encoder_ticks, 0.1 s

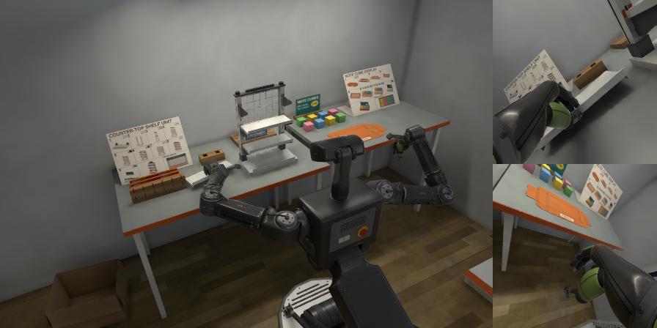R joints 143 113 -97 114 67 -99 21, 290 -581 866, 7 -5 -100, 86 -50 8, 42, tips 15 18 124, 24 75 125, 6 75 125, -10 40 66, -21 39 59. L joints 100 45 -108 78 40 -33 68, 718 283 791, 47 1 -88, -88 0 -47, 0, tips 16 -41 124, 21 -56 126, 4 -54 125, -12 -53 121, -28 -52 110. Torso joints 170. Base. Camera -766 670 1798, 79 -31 -53, -41 -91 -7
3674,3338,946,3349,2815,921,2289,42,15,18,124,24,75,125,6,75,125,-10,40,66,-21,39,59,3180,2559,816,2933,2504,1670,2823,0,16,-41,124,21,-56,126,4,-54,125,-12,-53,121,-28,-52,110,170,0,0,2048

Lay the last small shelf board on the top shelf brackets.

3674,3338,946,3349,2815,921,2289,42,15,18,124,24,75,125,6,76,125,-10,40,66,-21,40,59,3204,2563,818,2941,2536,1658,2797,0,18,-62,115,20,-41,120,5,-49,123,-12,-52,120,-28,-52,110,170,0,0,2048
